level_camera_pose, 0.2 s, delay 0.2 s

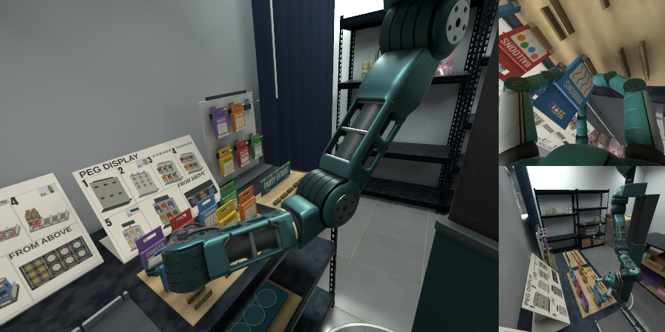R -213 403 406, -49 79 38, -23 30 -93, 64, tips 0 -46 152, 25 14 149, -41 23 152. Base. Camera 462, -4 37 93, 99 11 0
R447601352451579538477530407064t500500500i500500500m500500500 B500500500

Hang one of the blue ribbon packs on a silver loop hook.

R449586356451578539477531408049t500513498i499500500m516491497
